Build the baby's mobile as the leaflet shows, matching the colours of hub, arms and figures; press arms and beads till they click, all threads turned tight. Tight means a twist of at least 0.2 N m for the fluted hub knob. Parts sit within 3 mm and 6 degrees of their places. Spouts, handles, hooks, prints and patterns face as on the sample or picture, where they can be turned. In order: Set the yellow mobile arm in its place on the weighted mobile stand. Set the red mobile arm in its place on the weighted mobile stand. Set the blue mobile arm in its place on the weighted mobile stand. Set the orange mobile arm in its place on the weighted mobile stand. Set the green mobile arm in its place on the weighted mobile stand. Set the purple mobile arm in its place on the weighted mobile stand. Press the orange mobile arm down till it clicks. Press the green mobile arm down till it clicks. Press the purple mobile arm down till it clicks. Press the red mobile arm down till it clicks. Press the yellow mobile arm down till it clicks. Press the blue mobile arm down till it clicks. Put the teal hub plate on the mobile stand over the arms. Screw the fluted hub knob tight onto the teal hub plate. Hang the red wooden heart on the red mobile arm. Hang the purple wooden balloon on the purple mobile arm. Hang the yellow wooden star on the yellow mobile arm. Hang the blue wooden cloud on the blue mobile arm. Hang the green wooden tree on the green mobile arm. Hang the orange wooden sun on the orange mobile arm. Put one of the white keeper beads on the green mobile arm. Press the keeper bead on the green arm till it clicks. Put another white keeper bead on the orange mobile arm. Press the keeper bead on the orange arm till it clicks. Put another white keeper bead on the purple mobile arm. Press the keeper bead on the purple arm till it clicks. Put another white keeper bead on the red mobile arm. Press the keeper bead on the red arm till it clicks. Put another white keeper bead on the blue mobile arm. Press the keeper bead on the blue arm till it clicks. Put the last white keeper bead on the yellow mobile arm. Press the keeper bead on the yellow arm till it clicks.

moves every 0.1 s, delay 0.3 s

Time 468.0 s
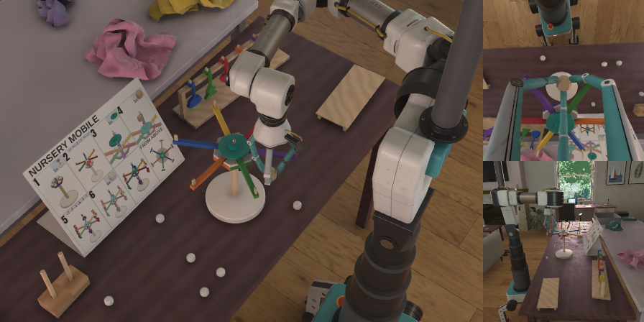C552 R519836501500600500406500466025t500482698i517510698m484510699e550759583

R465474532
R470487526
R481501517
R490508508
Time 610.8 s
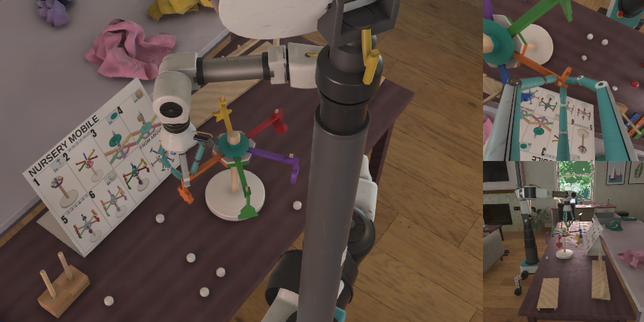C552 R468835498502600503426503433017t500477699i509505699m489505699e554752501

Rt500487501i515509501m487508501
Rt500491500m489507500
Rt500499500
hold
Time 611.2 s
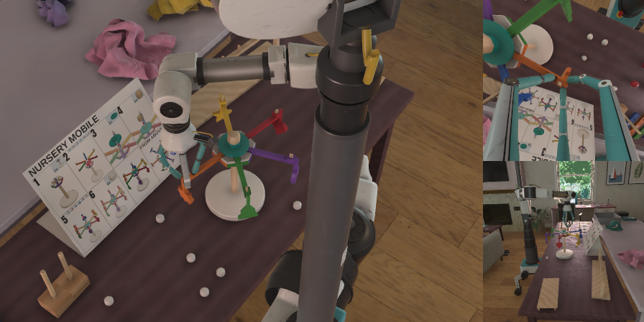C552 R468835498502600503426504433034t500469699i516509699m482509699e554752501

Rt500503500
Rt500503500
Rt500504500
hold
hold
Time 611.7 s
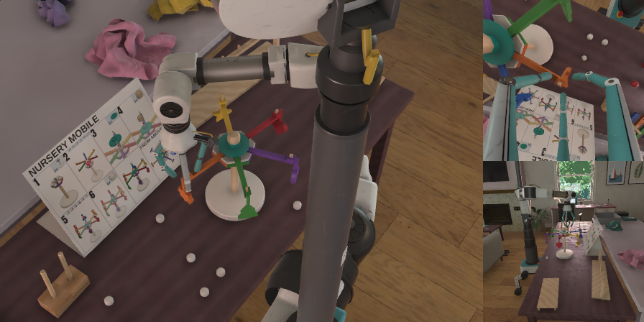C552 R468835498502600503426503433049t500466699i525514700m474514699e554752501

R500493499
R500486499
R500479498t500501500
R501476497
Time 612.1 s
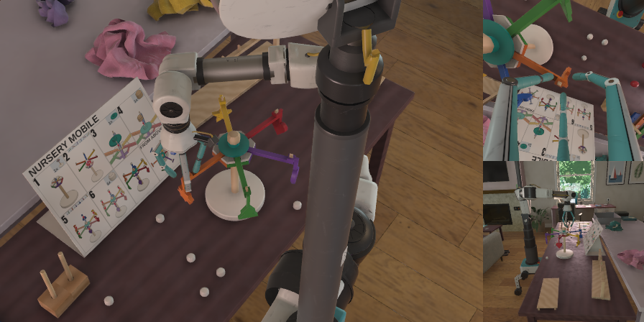C552 R468835498502600503426503433046t500469699i525514700m474514699e554752501

R505475491500498500500
R509478484500496500500t500502500i499499500m502499500
R516493472499491500500t500504499i494497498m505498499
R522512463499487500500t500512497i483490495m516491496
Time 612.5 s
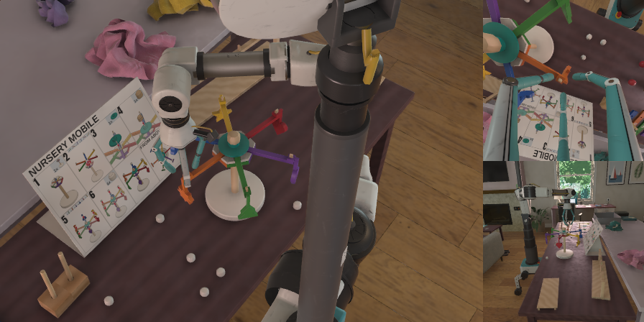C552 R468831498502600503426503433046t500470699i525514700m474514699e555751501

R523533461499484500500t500502500i496498499m504498499
R522547463499484500500t500497502i506503502m495503502e514512498
R520554465499484500500
R519557466499484500500
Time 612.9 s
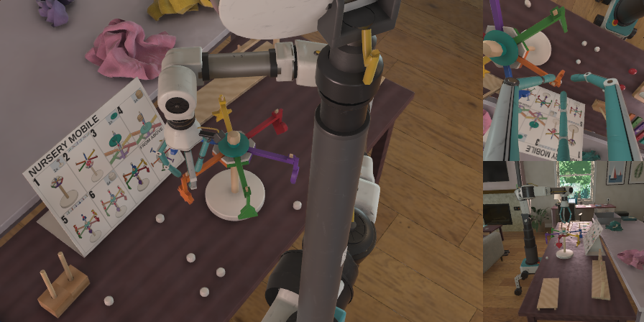C552 R472827490501600503432503427031t500476698i518510698m481511698e559751500

R519558467499483500500t500499500
R519557468498483500500
R518557469498484500500
R517557470499485501500e495513501
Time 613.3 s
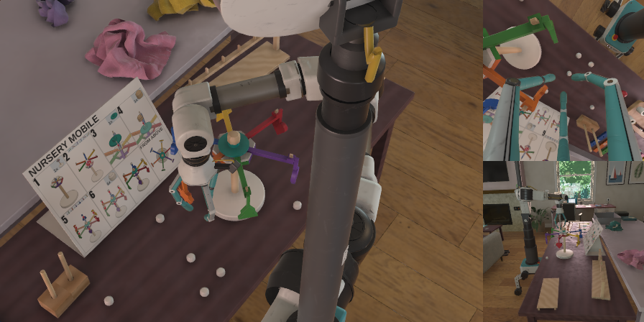C552 R479844478501600502447502415041t500473700i523513699m476514700e562755500

R514554476499488501500
R509549483500492501500
R505538491500496500500
R503527496
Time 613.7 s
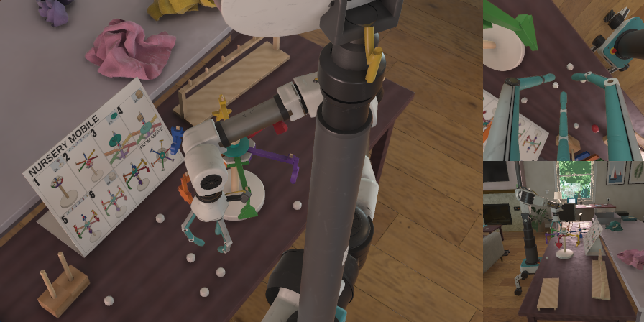C552 R485864468501600501464501407042t500473700i523513699m476514700e560761500

R501514498
hold
hold
R500499499
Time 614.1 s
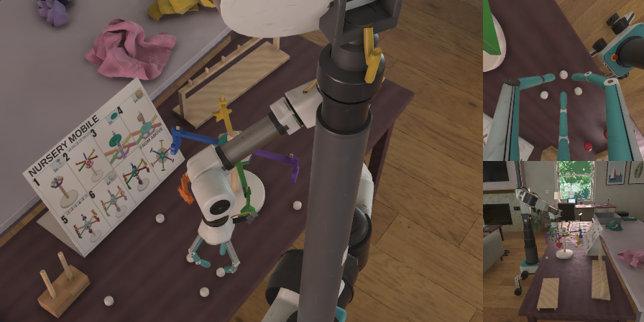C552 R487879464500600500471501404042t500473700i523513699m476514700e556765501

R500499499
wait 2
R501505499
R502511500
R503518500
R502521500
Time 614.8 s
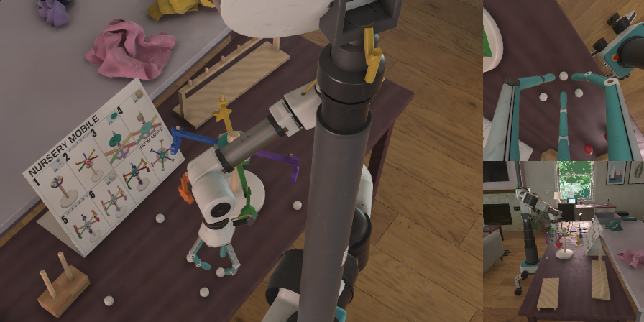C552 R487881464500600500471501404042t500473700i523513699m476514700e555765501

R502520499
R501516499500500501500
R501510499
hold
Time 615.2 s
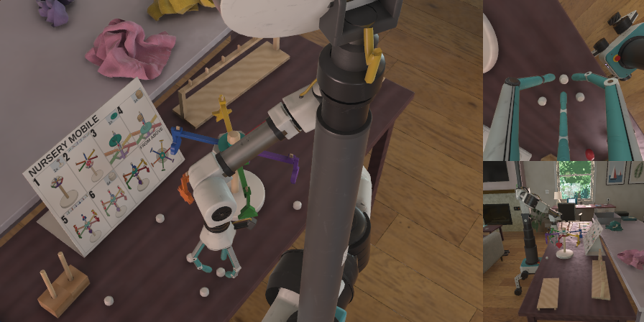C552 R488886464500600500471501404042t500473700i523513699m476514700e554767501

hold
R500499498t500503500i498499500m503498500
Rt500509500i493496500m508495500
Rt500512500i490494500m511494500
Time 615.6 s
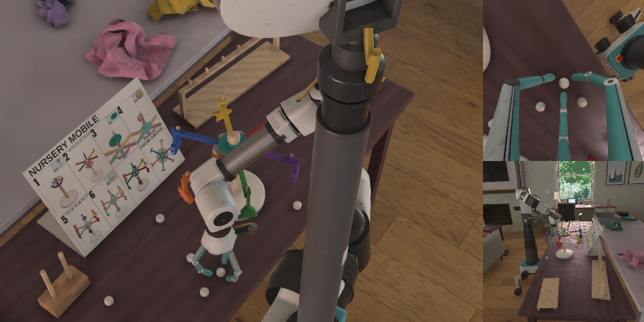C552 R488890464500600500471500404042t500473700i523513699m476514700e553769501

Rt500502500i499499500m502499500
Rt500506498i493496498m507496498
Rt500503500i498499500m503498500
Rt500504500i496498500
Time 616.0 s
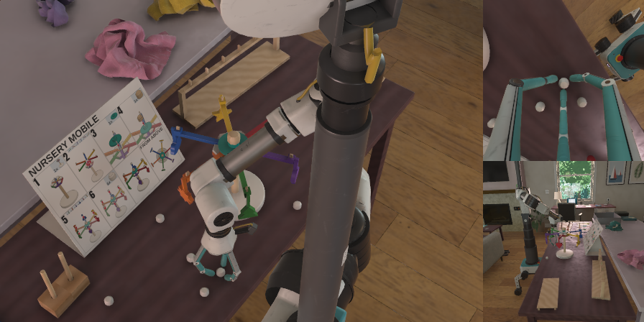C552 R488890464500600500471500404026t500481700i517510699m483510700e553769501

Rt500500499m502499499
Rt500504498i493496497m508496497
Rt500507497i490495496m510494495
Ri491495496m509495496
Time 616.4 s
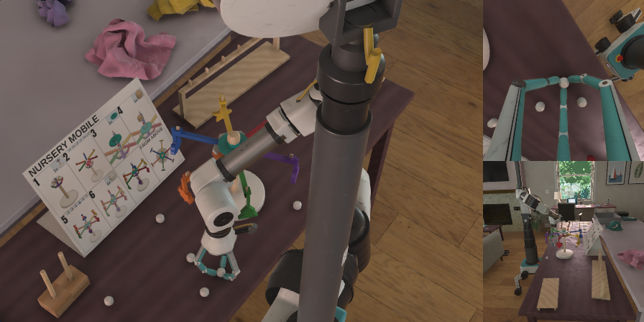C552 R488890464500600500471500404020t500484700i515508699m486508700e553769501

hold
Rm508496497
hold
hold
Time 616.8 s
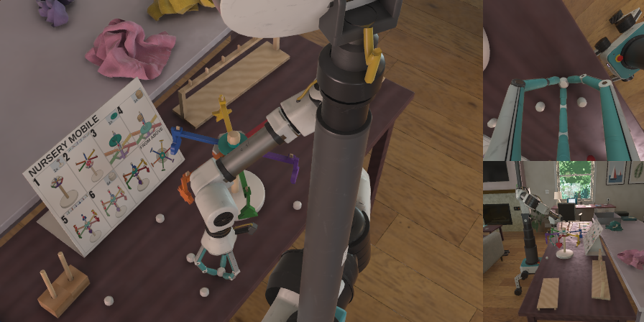C552 R488890464500600500471500404017t500485698i514508699m487507699e553769501

R500492499
R500483499
R499470500e513486500
R497459501
R491450505500501500500
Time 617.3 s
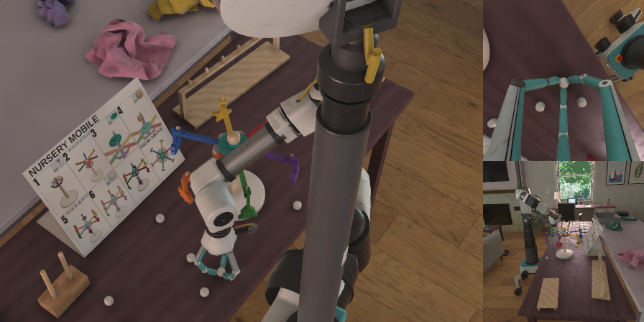C552 R488890464500600500471500404017t500485698i514508699m487507698e553769501

R486444508500502499500
R481440512500503499500i492494497m509497497
R481438514
R486437517500503500500
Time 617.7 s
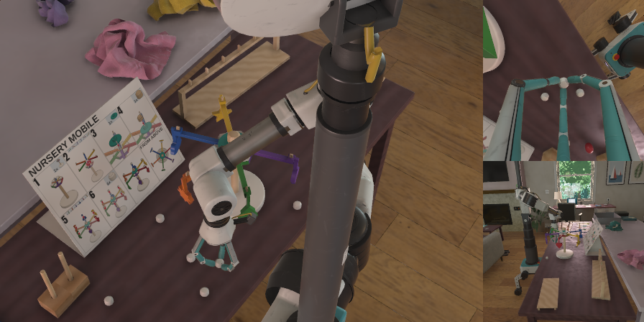C552 R487878465499600500471500404017t500485698i514508699m487507698e557764501

R494436518500503500500
R507437520500503500500
R518440520500503500500t500506499m508495498
R529445521500503500500
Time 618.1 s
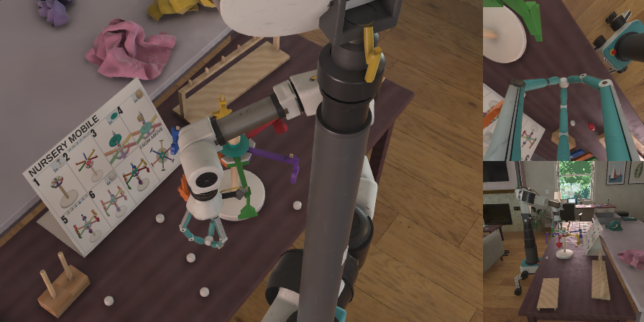C552 R481858470500600500468500405017t500485698i514507699m488508698e560759500

R537448521500503500500
R541451521
R541454520500502499500
R538465518500502499500
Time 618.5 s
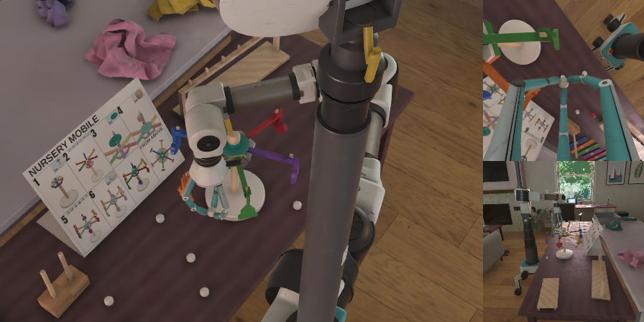C552 R484840477500600500465500406017t500485699i514507699m488508699e571756498

R533478516500502499500
R522494511
R512505505
R504508500
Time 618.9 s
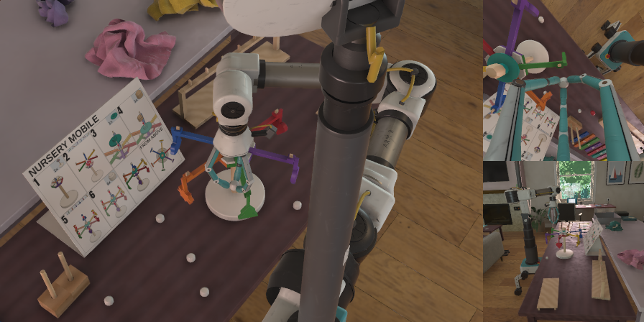C552 R499822485499600500462499407017t500485699i514507699m488507699e587757491

R501506499
hold
hold
hold
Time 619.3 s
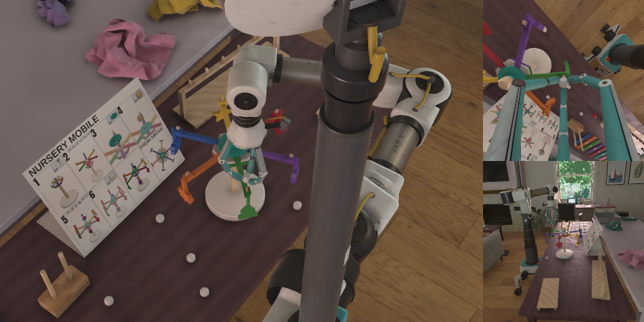C552 R504822488500600500461500408017t500485699i514507699m488507699e593758488

R499506498501501500500
R498514498
R499518498e503505497
R499518498e504505496
